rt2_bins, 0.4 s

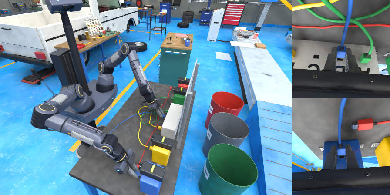R 627 -449 897, 57 0 -82, 0 100 0, 17. L 627 11 898, 57 0 -82, 0 100 0, 17. Base. Camera 807 -785 1665, -28 75 -60, 93 36 0

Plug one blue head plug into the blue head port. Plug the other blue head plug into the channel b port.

0 137 128 129 128 128 128 255 137 128 128 128 128 128 255 128 128 128
